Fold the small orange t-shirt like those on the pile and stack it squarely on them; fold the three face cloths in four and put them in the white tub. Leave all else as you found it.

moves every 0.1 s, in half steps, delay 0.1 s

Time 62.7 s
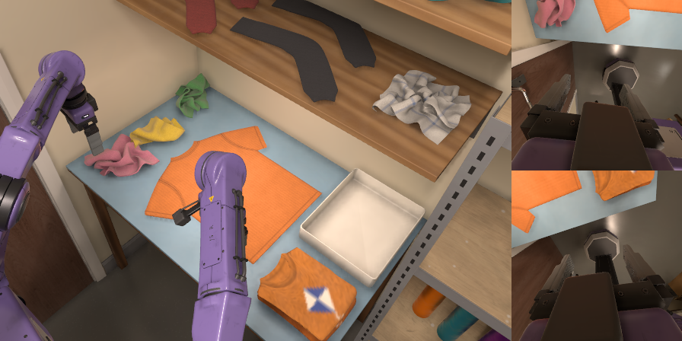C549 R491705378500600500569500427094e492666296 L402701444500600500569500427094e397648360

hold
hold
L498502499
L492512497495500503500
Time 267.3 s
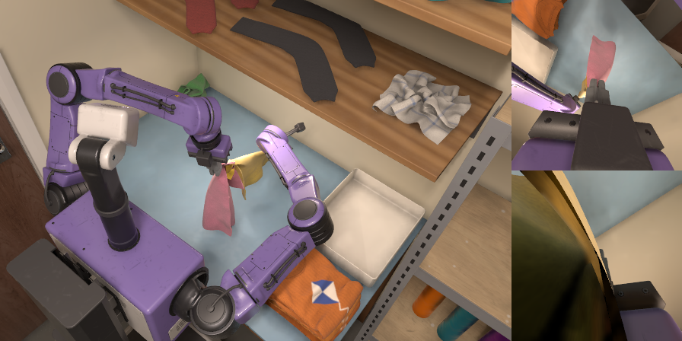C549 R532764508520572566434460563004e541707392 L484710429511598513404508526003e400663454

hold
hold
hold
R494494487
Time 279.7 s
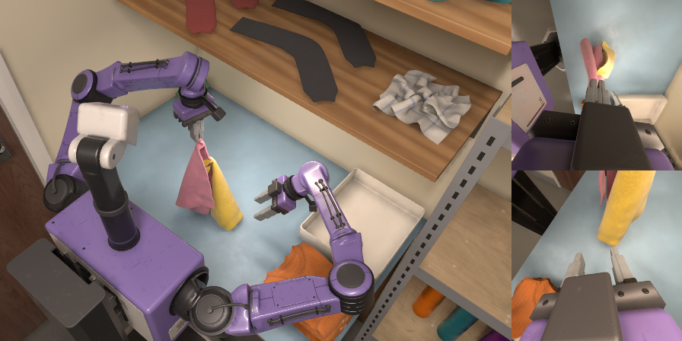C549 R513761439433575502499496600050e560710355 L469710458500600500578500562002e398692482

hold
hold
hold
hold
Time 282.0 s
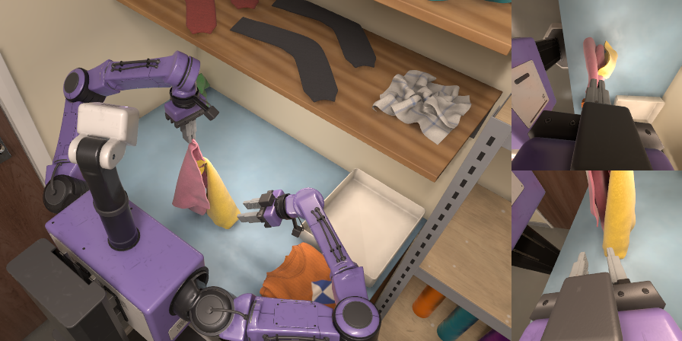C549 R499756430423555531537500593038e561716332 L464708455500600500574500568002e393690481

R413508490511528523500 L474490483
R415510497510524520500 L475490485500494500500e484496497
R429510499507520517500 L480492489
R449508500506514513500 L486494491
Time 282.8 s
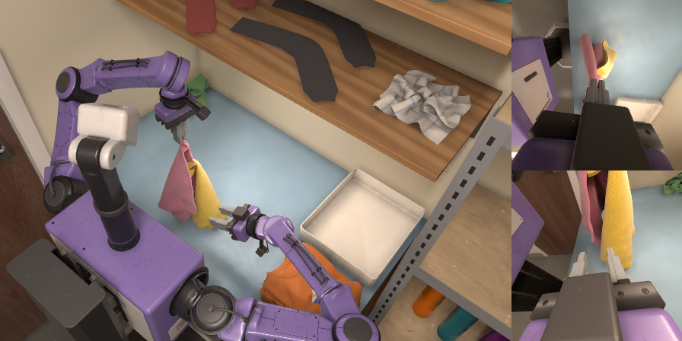C549 R482758429422541548553500585038e560720328 L459706452500600500571500571002e389688480

hold
hold
hold
hold
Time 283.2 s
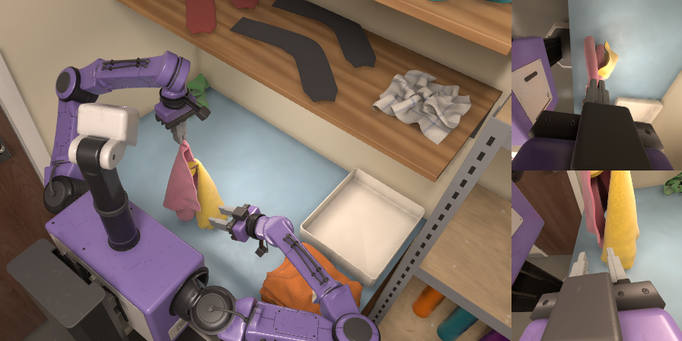C549 R482758429422541548553500585038e560720328 L459706452500600500571500571002e389688480

hold
hold
hold
hold
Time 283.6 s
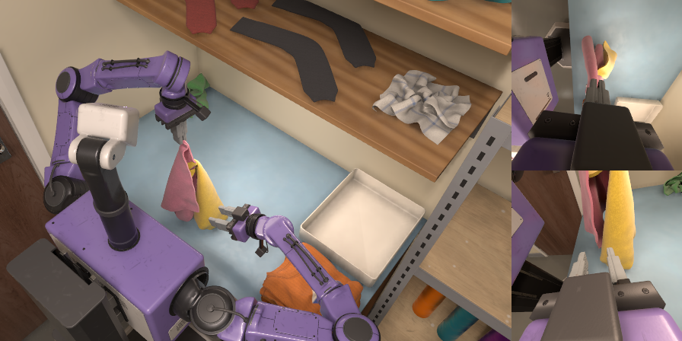C549 R482758429422541548553500585038e560720328 L459706452500600500571500571002e389688480

hold
hold
hold
R494502506500498500497
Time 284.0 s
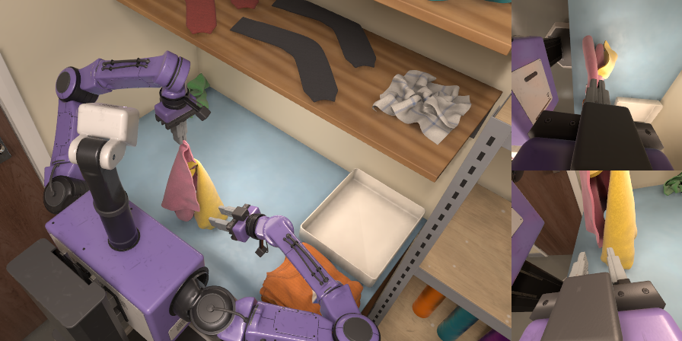C549 R482758429422541548553500585038e560720328 L459706452500600500571500571002e389688480

R487506513501496503500
R475510523501492503500
R463514534501490504500
R456516542503486503500
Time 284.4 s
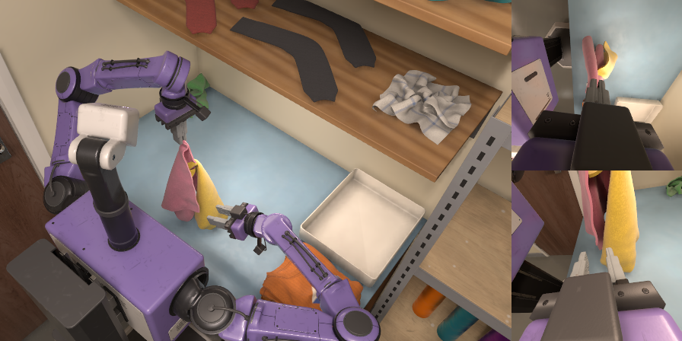C549 R479760432420540546550500587035e561720334 L459706452500600500571500571002e389688480

R449516544503484505495
R451516539
R453516533
R457516528
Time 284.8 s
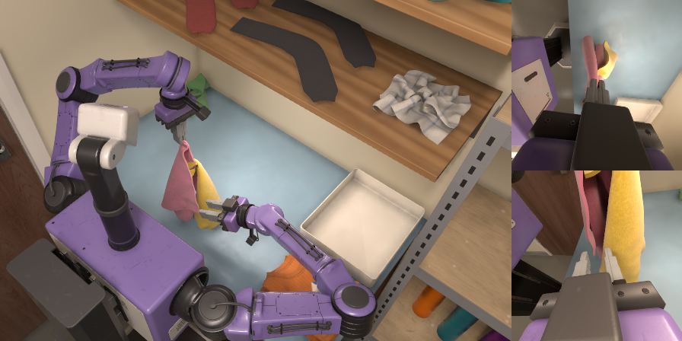C549 R472762438417538540543500590030e562721348 L459706452500600500571500571002e389688480

R458514524502500501490
R456514523
R453514522500500500489
R460510518500500500500
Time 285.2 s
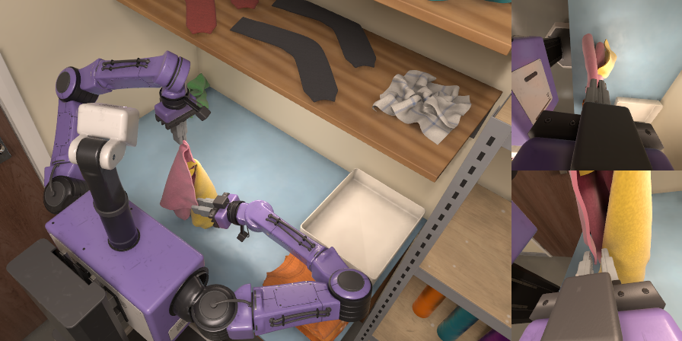C549 R465765442416537540543500590007e561722357 L459706452500600500571500571002e389688480

R473506512
hold
hold
R498500499
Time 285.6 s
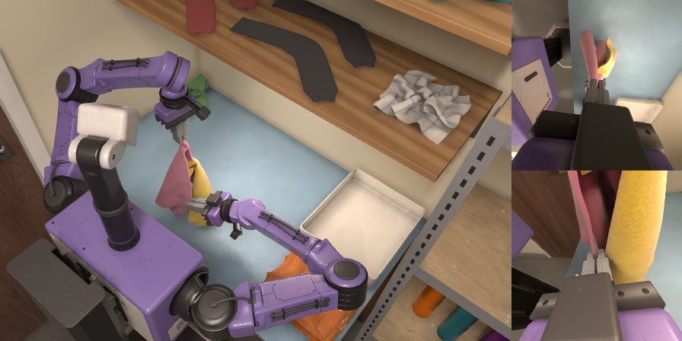C549 R461765443416537540543500590007e560721360 L459706452500600500571500571002e389688480

R498500499500500500495
hold
hold
R500500500
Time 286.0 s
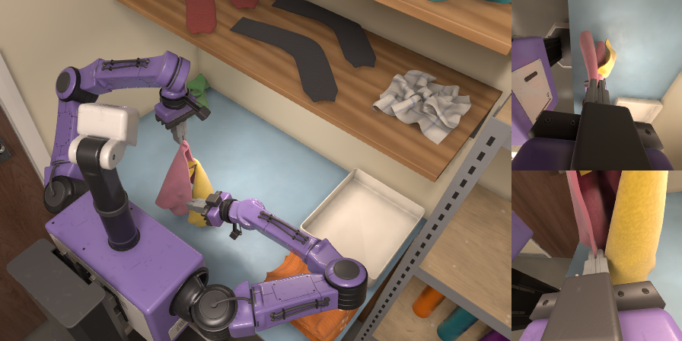C549 R461766443416537540543500590003e560721361 L459706452500600500571500571002e389688480

hold
hold
hold
hold
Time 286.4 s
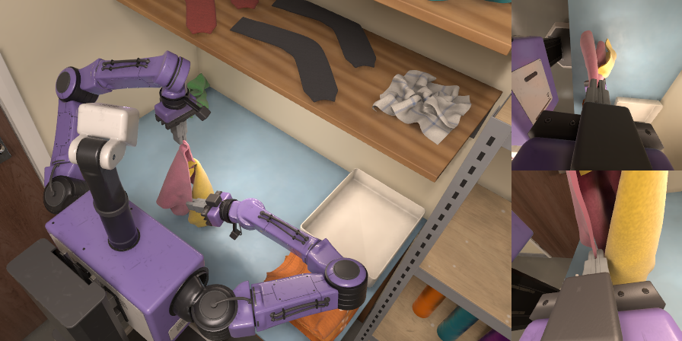C549 R461766443416537540543500590003e560721361 L459706452500600500571500571002e389688480

hold
hold
hold
hold
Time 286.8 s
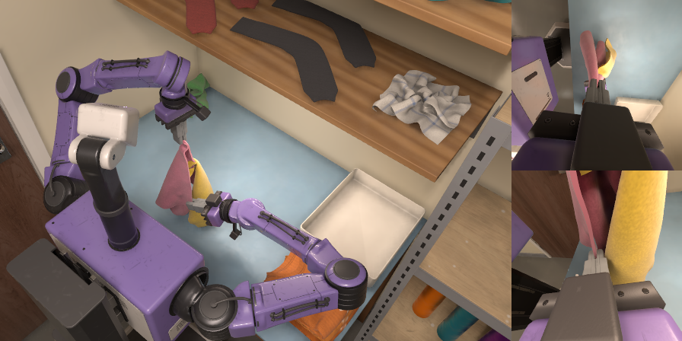C549 R461766443416537540543500590003e560721361 L459706452500600500571500571002e389688480

hold
hold
hold
hold
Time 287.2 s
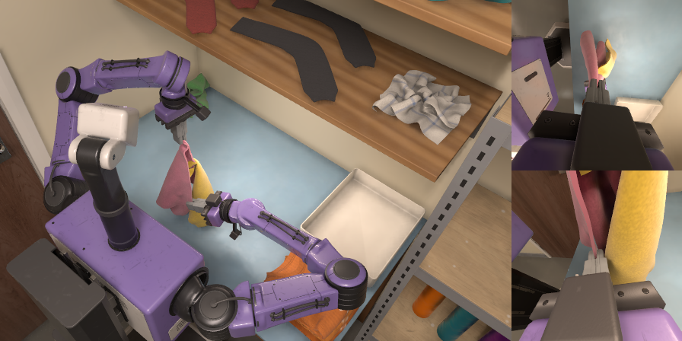C549 R461766443416537540543500590003e560721361 L459706452500600500571500571002e389688480

hold
hold
hold
R503496497499500497500 L497500501501496498500
R506492494497502495500 L494498504501492498500
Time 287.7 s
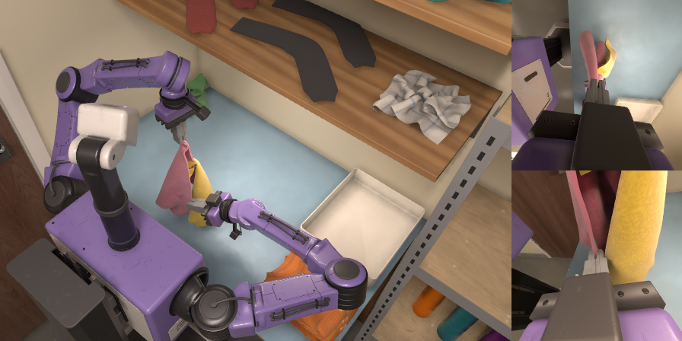C549 R461765443416538540543500590003e560721361 L459706452500600500570500571002e389688480

R515482486496502492500 L488498511500484500500
R523472480494504487500 L482496517500476500500
R532460475491504482500 L477496524500466500500
R535454470488506479500 L474496527500460500500e452484486
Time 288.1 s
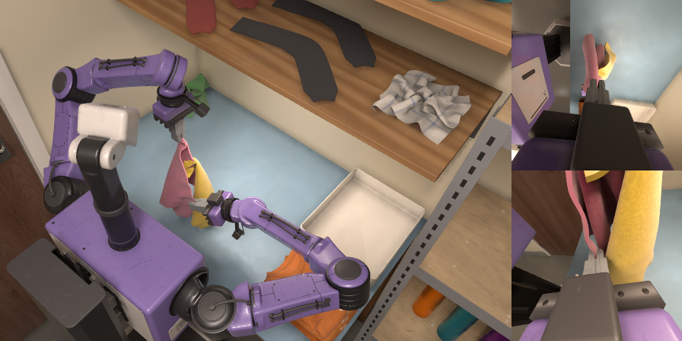C549 R465762441419543540545500589003e560713357 L457706454500600500562500579003e386688480

R537448470488506479500e484412448 L471496530500456500500e449484483
R537448470487508477500e480418447 L469496530500454500500
R534446473487506477500e477424450 L471496530500454500500
R531446477487506477500 L471496530500454500500
